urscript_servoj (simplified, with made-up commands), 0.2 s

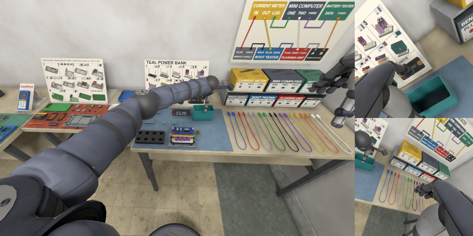R joints 113 53 -69 120 -93 102 -114, 444 -193 440, 0 0 -100, 100 0 0, 96, tips 15 -12 123, 21 106 124, 4 106 125, -13 107 122, -28 104 102. L joints 80 6 -87 42 48 -66 67, 755 92 115, 0 0 -100, -93 -36 0, 96, tips 15 11 123, 24 -104 125, 6 -105 125, -10 -40 66, -21 -39 59. Torso joints 760. Base. Camera 126 28 620, 66 24 -71, 34 -94 0
right: servoj([1.9698, 0.9188, -1.2105, 2.1001, -1.6187, 1.7856, -1.9925])
right: rq_move(0)
right: set_thumb([0.015, -0.012, 0.123])
right: set_index([0.021, 0.106, 0.124])
right: set_middle([0.004, 0.106, 0.125])
right: set_ring([-0.013, 0.107, 0.122])
right: set_little([-0.028, 0.104, 0.102])
left: servoj([1.3896, 0.0976, -1.5268, 0.7375, 0.8382, -1.1515, 1.1739])
left: rq_move(0)
left: set_thumb([0.015, 0.011, 0.123])
left: set_index([0.024, -0.104, 0.125])
left: set_middle([0.006, -0.105, 0.125])
left: set_ring([-0.010, -0.040, 0.066])
left: set_little([-0.021, -0.039, 0.059])
set_torso([0.760])
set_base([0.000, 0.000, 0.0000])

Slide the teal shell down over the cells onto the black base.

left: servoj([1.3642, 0.0833, -1.5287, 0.7053, 0.8242, -1.1227, 1.1740])
left: rq_move(49)
left: set_thumb([0.015, 0.000, 0.124])
left: set_index([0.024, -0.089, 0.126])
left: set_middle([0.006, -0.094, 0.125])
left: set_little([-0.021, -0.039, 0.060])
